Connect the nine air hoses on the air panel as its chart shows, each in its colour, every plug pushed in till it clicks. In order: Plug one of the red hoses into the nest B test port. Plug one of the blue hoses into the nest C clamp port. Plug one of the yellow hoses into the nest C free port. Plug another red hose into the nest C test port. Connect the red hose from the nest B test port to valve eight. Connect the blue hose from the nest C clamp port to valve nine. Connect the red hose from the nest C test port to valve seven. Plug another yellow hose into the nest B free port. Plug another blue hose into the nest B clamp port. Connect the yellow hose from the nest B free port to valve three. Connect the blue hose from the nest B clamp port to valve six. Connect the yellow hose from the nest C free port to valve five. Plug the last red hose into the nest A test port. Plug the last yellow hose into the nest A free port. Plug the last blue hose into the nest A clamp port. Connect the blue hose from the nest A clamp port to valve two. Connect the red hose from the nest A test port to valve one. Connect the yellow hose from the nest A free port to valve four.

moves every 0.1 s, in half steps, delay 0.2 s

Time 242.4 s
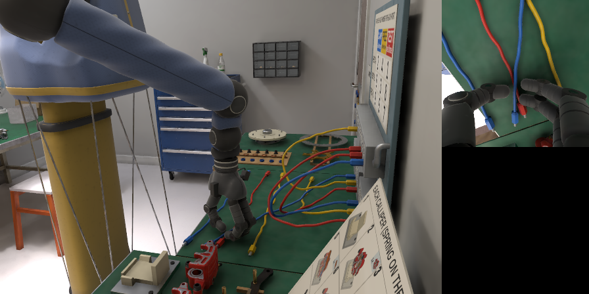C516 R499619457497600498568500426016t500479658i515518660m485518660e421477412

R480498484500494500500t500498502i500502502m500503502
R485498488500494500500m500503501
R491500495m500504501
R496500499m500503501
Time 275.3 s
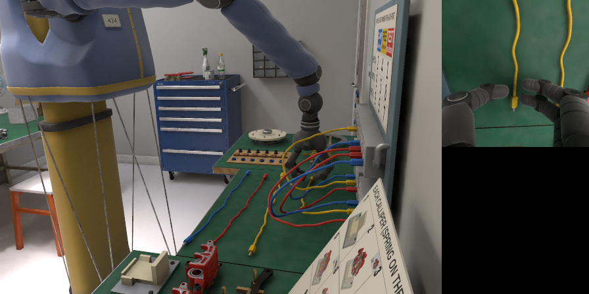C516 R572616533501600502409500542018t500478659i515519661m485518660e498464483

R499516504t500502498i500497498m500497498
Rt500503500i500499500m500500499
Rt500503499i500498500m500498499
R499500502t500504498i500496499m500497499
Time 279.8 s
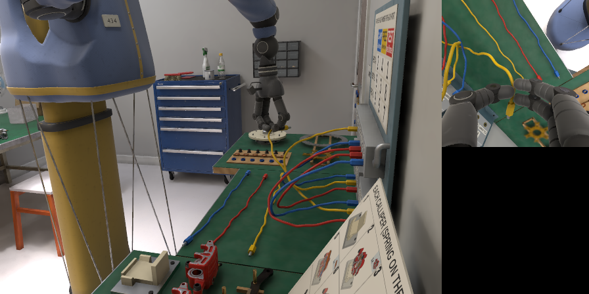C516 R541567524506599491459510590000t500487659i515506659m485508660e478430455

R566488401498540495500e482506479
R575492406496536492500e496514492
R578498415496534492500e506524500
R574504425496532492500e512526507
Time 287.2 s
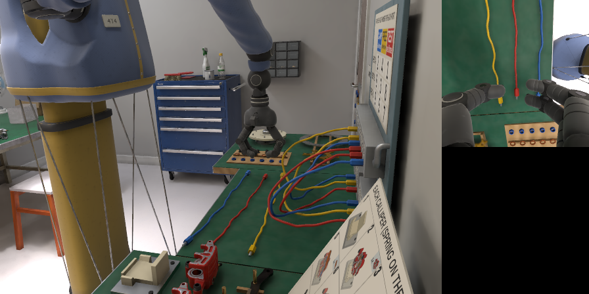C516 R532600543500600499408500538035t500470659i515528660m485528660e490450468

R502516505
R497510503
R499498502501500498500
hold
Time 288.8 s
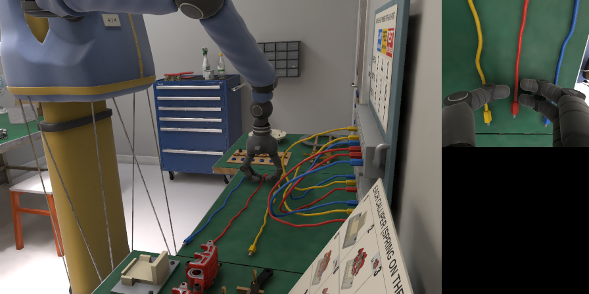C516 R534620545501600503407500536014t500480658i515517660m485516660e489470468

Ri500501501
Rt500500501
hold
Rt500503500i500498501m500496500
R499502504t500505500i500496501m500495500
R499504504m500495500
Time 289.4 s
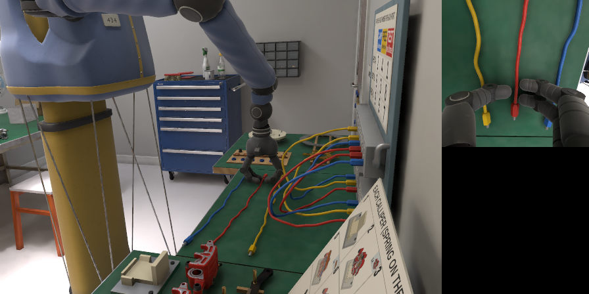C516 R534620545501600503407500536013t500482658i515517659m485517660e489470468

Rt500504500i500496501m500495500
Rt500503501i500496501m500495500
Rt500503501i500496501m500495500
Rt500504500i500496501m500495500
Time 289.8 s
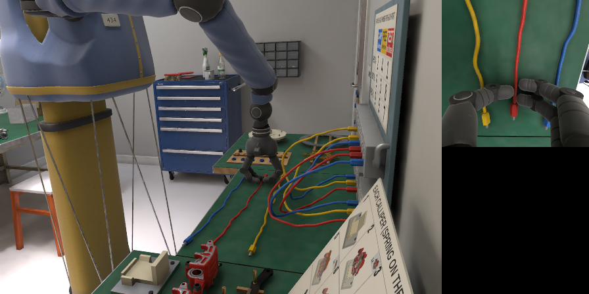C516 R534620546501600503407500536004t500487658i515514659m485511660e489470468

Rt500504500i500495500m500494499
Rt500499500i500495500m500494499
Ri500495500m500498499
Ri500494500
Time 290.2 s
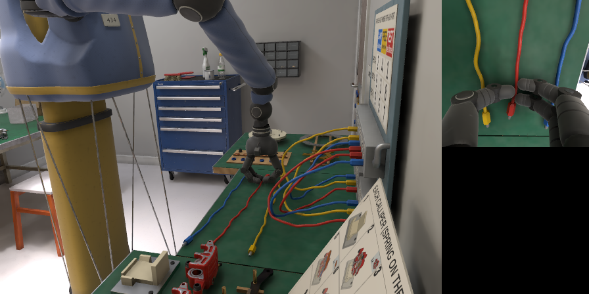C516 R534620546501600503407500536000t500488659i515512660m485510661e489470468

hold
hold
R502502501i500494500
R502496501
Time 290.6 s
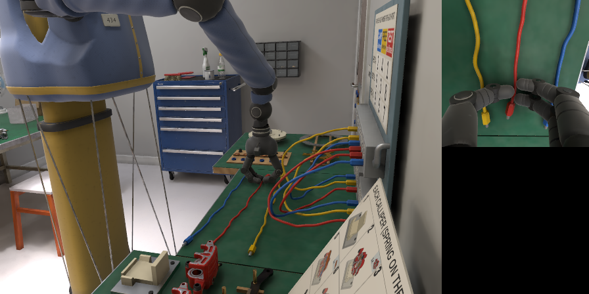C516 R533620546501600503407500536001t500486659i515511660m485509661e489470468

R501484503500500500500i500494500m500499499
R499472504497500501500i500497499m500498499
R499460504t500504498i500498498m500496498
R499456504496500501500t500506497i500497497m500495497
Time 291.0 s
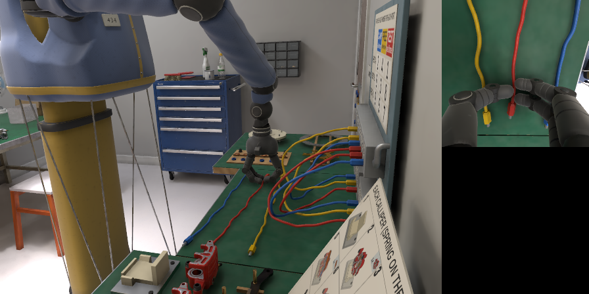C516 R534618546501600503407500536001t500485660i515507662m485509661e490468468

R499462502t500507496i500495497m500494497
R499474502497498501500i500495497
hold
R501494503499500502500
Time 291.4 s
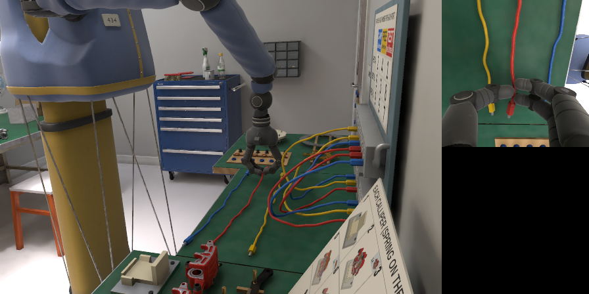C516 R534610546501600500407500536000t500487659i515507661m485508661e490463468

R499498504
hold
hold
hold
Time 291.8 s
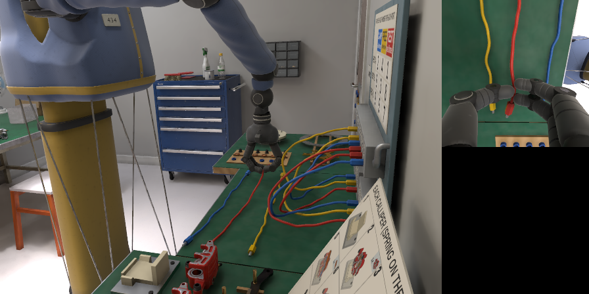C516 R534610546500600500407500536000t500487659i515507661m485508661e490463468

hold
hold
hold
R501496503498510499500
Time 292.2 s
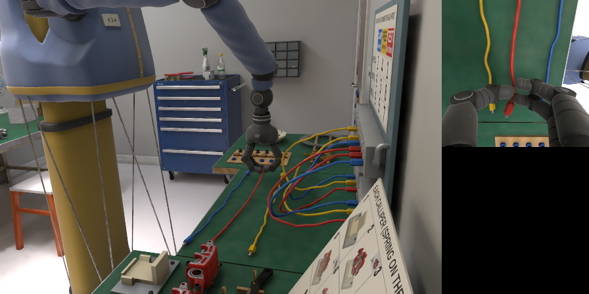C516 R534610546500600500407500536000t500487659i515507661m485508661e490463468

R504492501498522499500e504502506
R511486498496540501500
R524482494492554499500
R545482487488564498500
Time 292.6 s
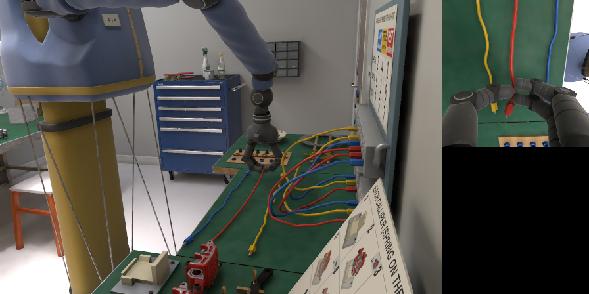C516 R535609545500600499411500546000t500487659i515507661m485508661e491463469

R567488480484566496500
R589488471481566493500e530512553
R601488462477566492500e534510565
R606484449476564489500e533510567
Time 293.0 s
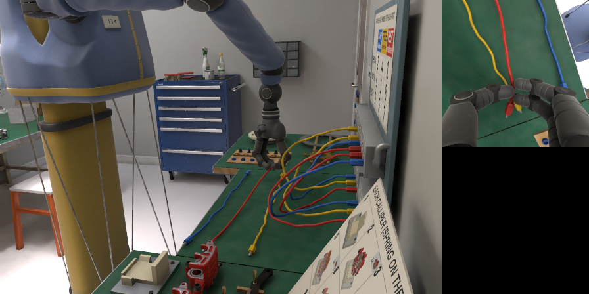C516 R546606541500600490442508581000t500487659i515507660m485508661e495465476

R601480439475558487500e531508567
R590470428476552485500e523500553
R574466427478544485500e520498545
R550472439481532487500
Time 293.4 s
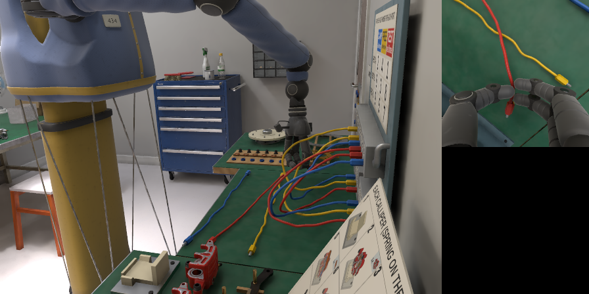C516 R568602529499597475485525596000t500487659i515507660m485508661e500466488

R531480460486520491500
R523492478
R521498490496502499500
R513500498
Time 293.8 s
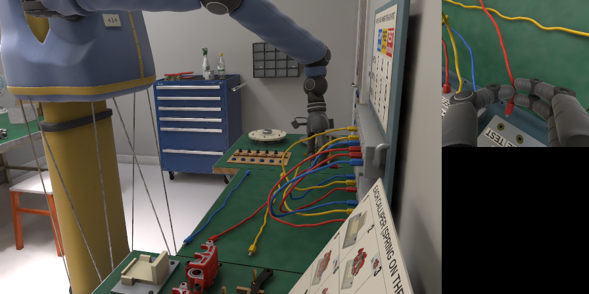C516 R578597517499594465508535593000t500487659i515507660m485508661e502465492

hold
hold
hold
hold
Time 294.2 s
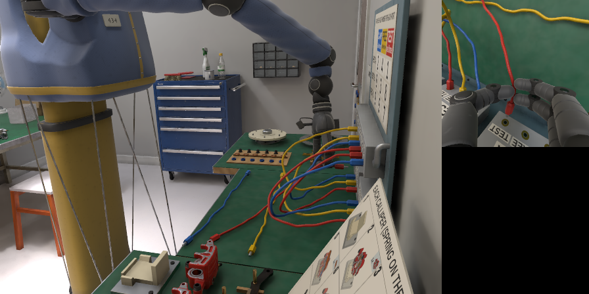C516 R581598517499593464508536593000t500487659i515507660m485508661e503466494

hold
R508498501499500496500
R515496499498500493500
R513496498
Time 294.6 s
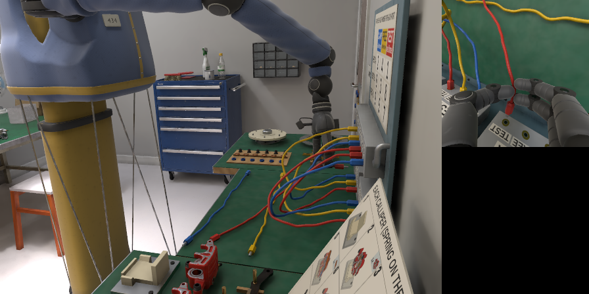C516 R581598516500593464508536593000t500487659i515507660m485508661e503466494

R511496500
R509498499
R508498501
R506496500
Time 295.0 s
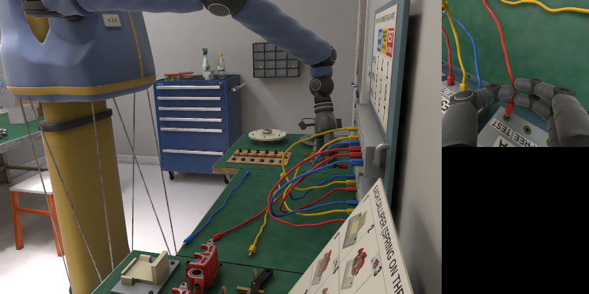C516 R584598516502593464509536593000t500487659i515507660m485508661e503466495

R504496499
R502496501
hold
hold
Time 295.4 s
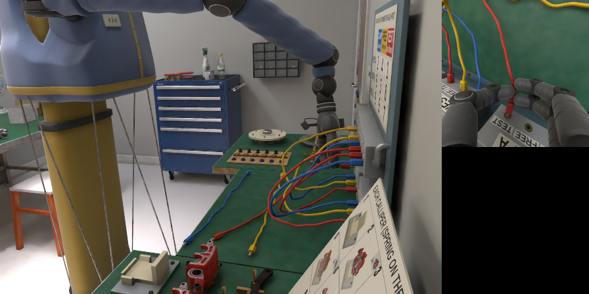C516 R586598515502593464509536593000t500487659i515507660m485508661e503466495

hold
R508498501
R516498497
R521496495
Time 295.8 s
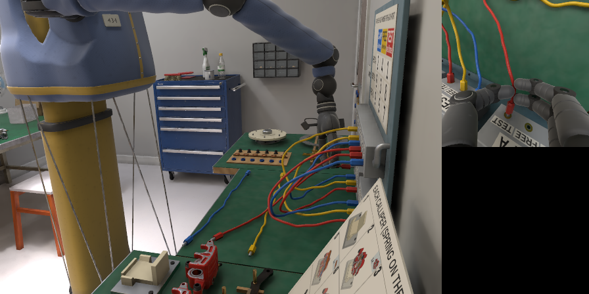C516 R586598515503593464509536593000t500487659i515507660m485508661e503467496

R524496494
R525496496
R526496493
R522494493
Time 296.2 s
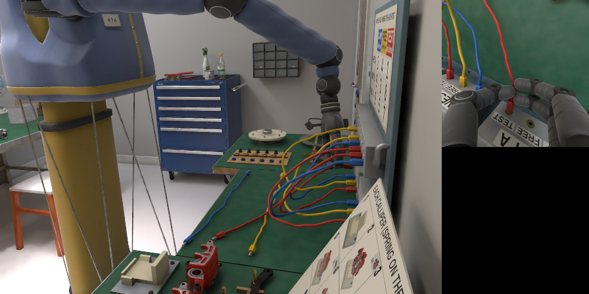C516 R589598514502593464509536593000t500488658i515507661m485507660e504468499

R518492492
Rt500503498
hold
hold
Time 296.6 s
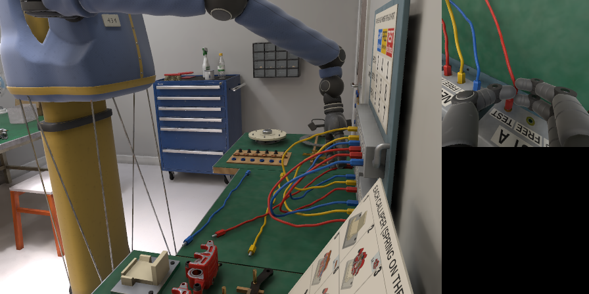C516 R591598514502593464508536593000t500490658i515509662m485507660e504469500

Rm500495498
hold
hold
hold
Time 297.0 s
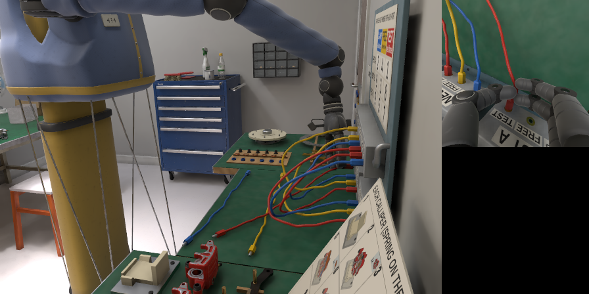C516 R591598514503593464508536593000t500490657i515509662m485508660e504469500

Ri500494496
hold
R512492496
R512496496
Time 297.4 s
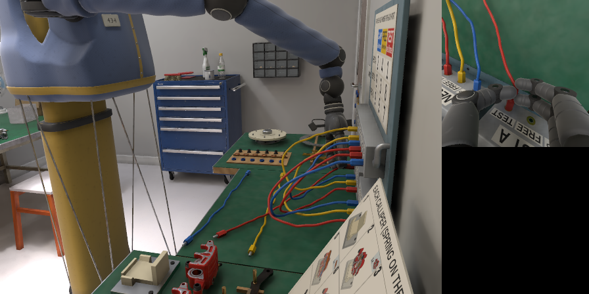C516 R591598514503593464508536593000t500491657i515508662m485508660e505469500

R512496496
R511496498
R511496498
hold
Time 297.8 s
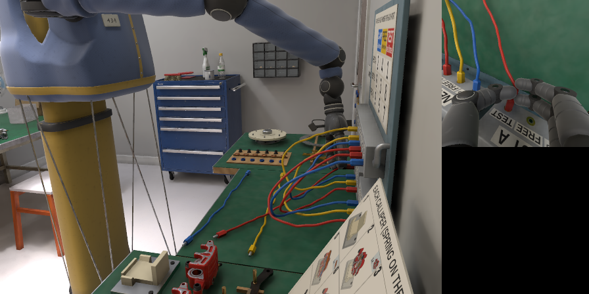C516 R591599514503593464508536593000t500491657i515508662m485508660e505469500

hold
hold
R507494498
R500494500
R497494501
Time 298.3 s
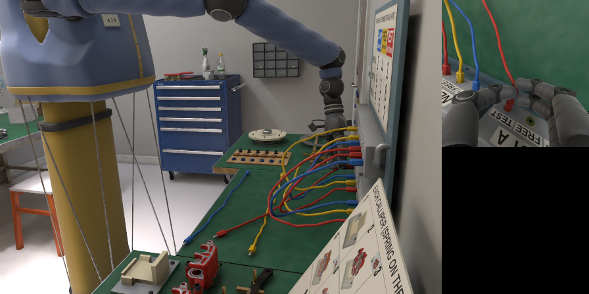C516 R591599514503593464508536593000t500491657i515508661m485508660e505469500

R495496502
R492496504
R490494505
R492496505
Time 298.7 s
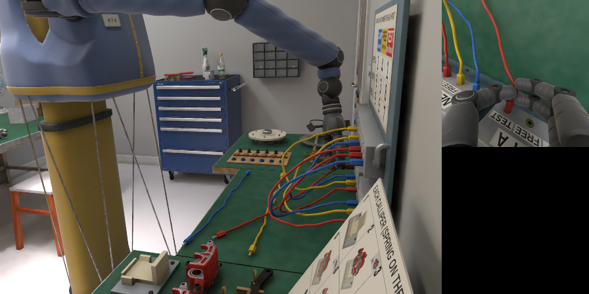C516 R590599515503593464509536593000t500490657i515508661m485508660e504468499

R492496505t500502500i500495497
Ri500496497m500496498
Ri500496497
Rt500503499i500496497m500495497
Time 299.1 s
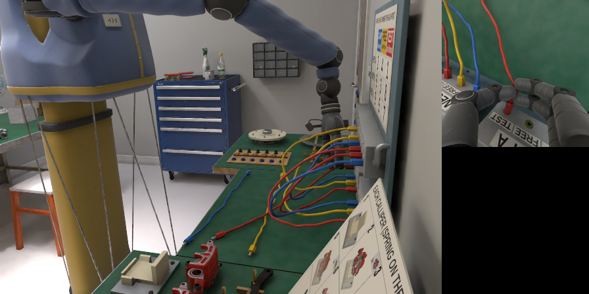C516 R589598515503593464509536593000t500489657i515507661m485508661e504468498

hold
hold
R499498504
R499494504t500498500i500502499m500501498
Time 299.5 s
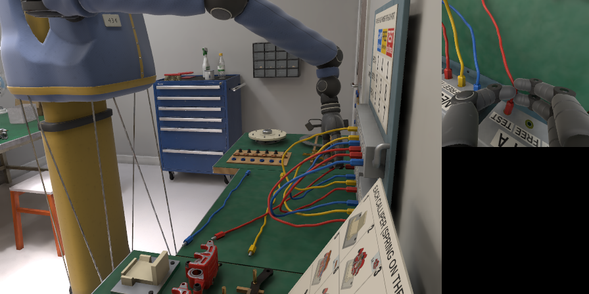C516 R589598515503593464509536593000t500489657i515507660m485508661e504468498

R498488506t500489501i500513500m500512499
R497484509t500482503i500520500m500519499
R493478512t500484502i500518500m500517500
R490472516t500491501
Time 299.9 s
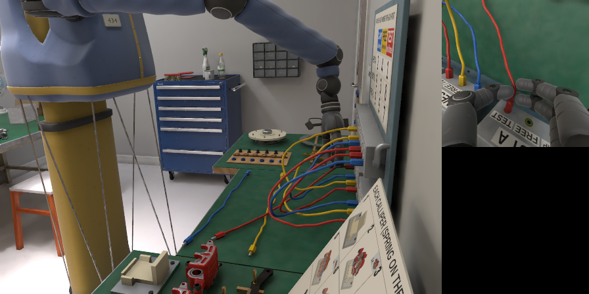C516 R589597516503593464509536593016t500479659i515517660m485518660e504467498

R481466523501494503500e501474498
R469466533504484506500t500499499e503448499
R455484547510466514500t500500499
R446508555514448520500
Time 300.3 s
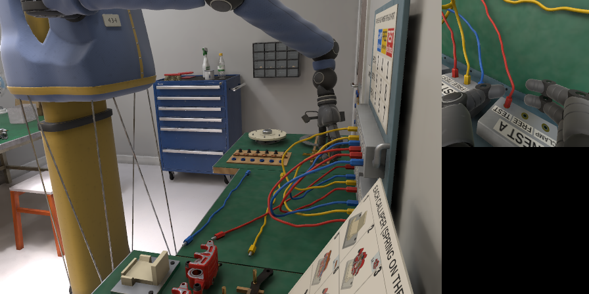C516 R585591520503594465503535594035t500470659i515528660m485528660e504459496

R438526552516438521500
R435530549518436519500
R432530546519434518500
R431528543518434515500
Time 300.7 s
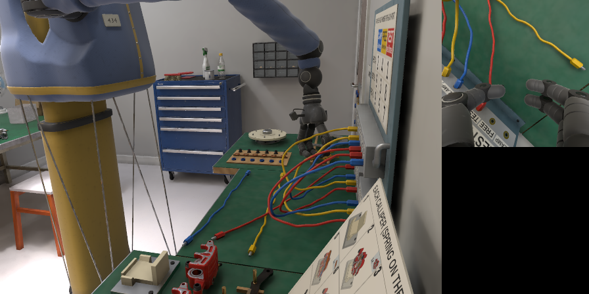C516 R572595531502597476460523589035t500470659i515528660m485528660e501456490

R431528543519434511500
R434528542520434509500
R437528539518436509500
R443528534517442506500
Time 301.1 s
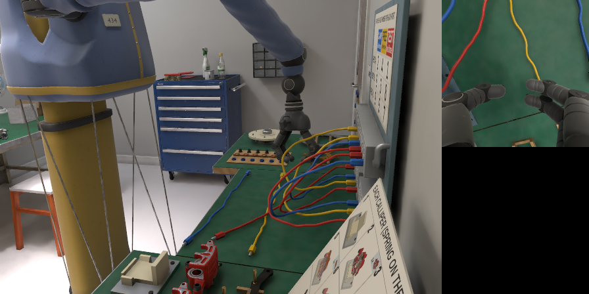C516 R558601540502599489421508560035t500470659i515528660m485528660e497456481

R459522525513458505500
R476512515510474502500
R488504509506488500500
R494502504502496501500
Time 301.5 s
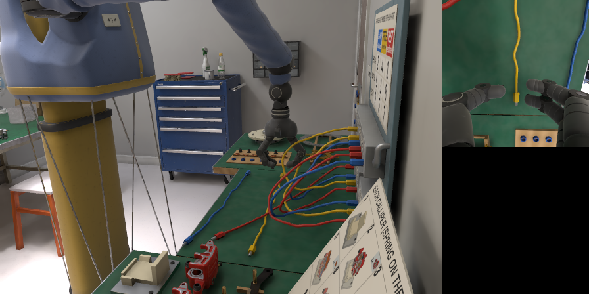C516 R549606545500600499405501532035t500470659i515528660m485528660e495457476

hold
hold
hold
R499504504t500509500i500492500m500492500
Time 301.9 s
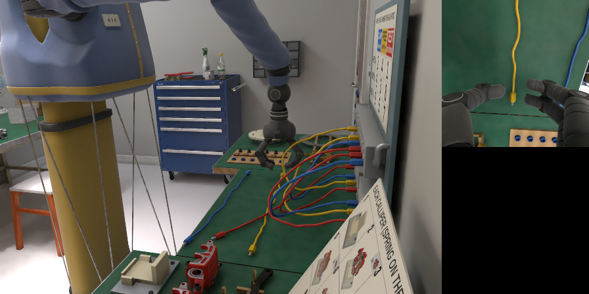C516 R549607545500600500405500530035t500470659i515528660m485528660e495458476

R501514504503500499500t500503499i500499500m500498500
R502524505t500509496i500494497m500493497
R504530506503498499500t500502500i500495500m500495500
R504534506503498499500i500496501m500496501
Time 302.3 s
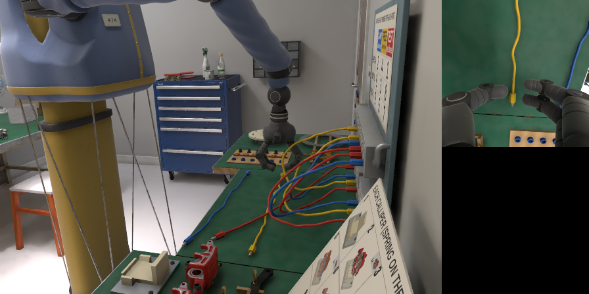C516 R549610546500600501405500530025t500476657i515524659m485523659e495460475

R502534505503500499500t500501502i500497502m500497502
R501530504503500499500t500503501i500497501
R501526504t500504498i500496498m500496498
R499518502t500511494i500490495m500489495
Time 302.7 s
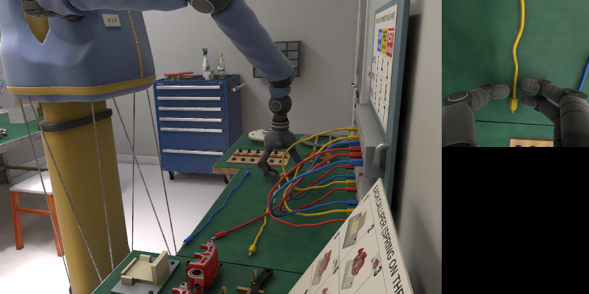C516 R550617546501600503404500529017t500479659i515519660m485518660e495466476

R499510502t500501499i500498499m500498499e502510505
Rt500497502i500503502m500503502e501504503
Ri500505503
Ri500505503
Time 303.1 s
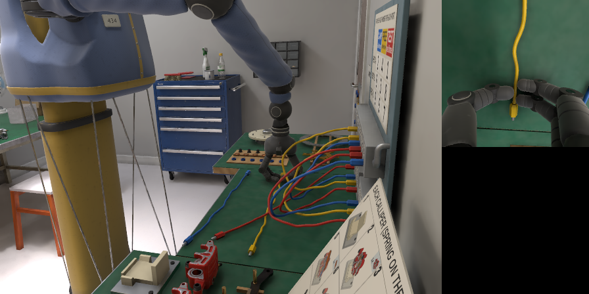C516 R550621546501600503404500529007t500484656i515513657m485514658e495468477

Rt500498502i500504503
Rt500504501i500499502m500497500
R499502504t500505501i500497501m500496500
R499504504i500496501m500495500
Rt500504500i500496501m500495500
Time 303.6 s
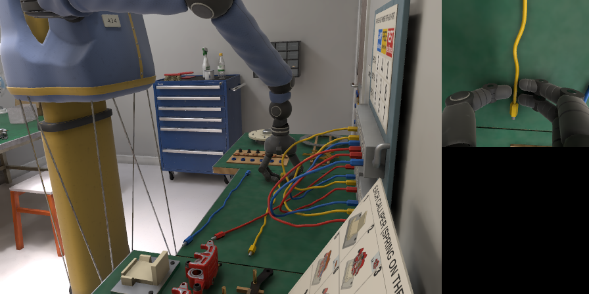C516 R550620546501600503404500529008t500484658i515515659m485514660e495468477

R499506502t500504500i500496501m500495500
Ri500496501m500495500
Rt500504500i500496501m500495500
Rt500499500i500495501m500494500
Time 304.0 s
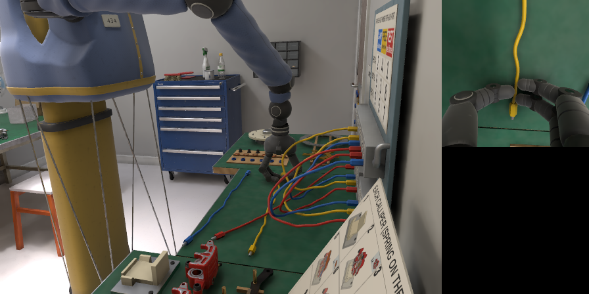C516 R550620546501600503404500529002t500487659i515513660m485510661e495468477

Ri500495500m500500499
Ri500495500m500500499
Ri500495500
hold
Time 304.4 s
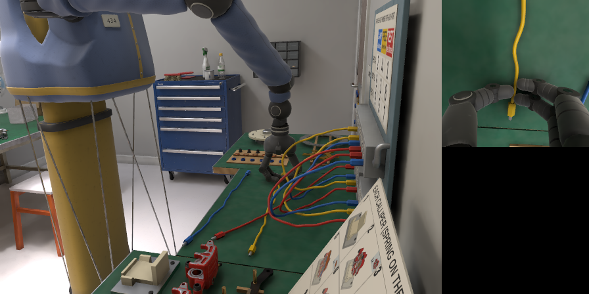C516 R549620547501600503404500529002t500486659i515511660m485510661e495468477

R502506501
R502502501i500495500
R502496501
R502484501498500499500i500495500
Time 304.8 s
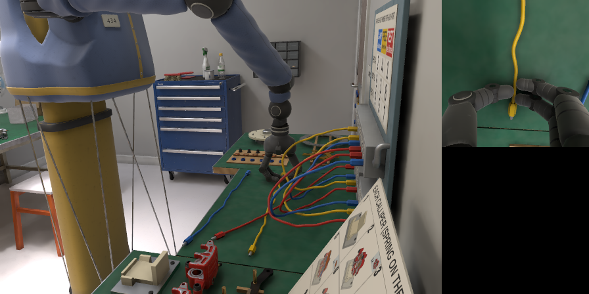C516 R550620547501600503404500529002t500486659i515510660m485510661e495468477

R501472503i500495500
R499460504497500501500t500502499i500499499
R497458503497500501500t500504498i500498498m500497498
R499462504497500501500t500506497i500496497m500495498e507472509
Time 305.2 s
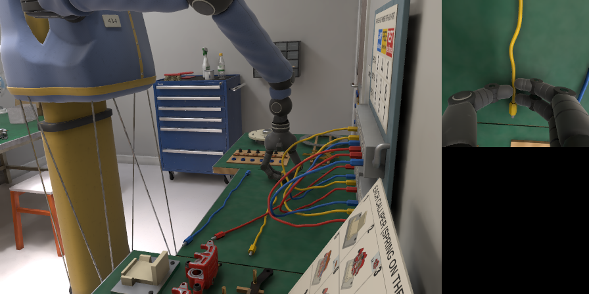C516 R550615546500600502404500530001t500485659i515507661m485510661e495465477

R499472502497500501500t500506496m500495497e505478508
R499486504t500506497
Rm500496498
hold
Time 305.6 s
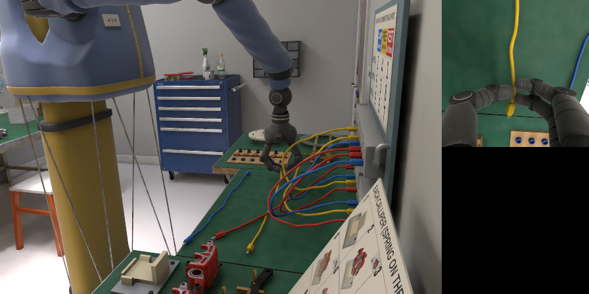C516 R550609547500600500404500530000t500486659i515507660m485509660e496460477

hold
hold
R499494502498510499500
R502492501498522499500
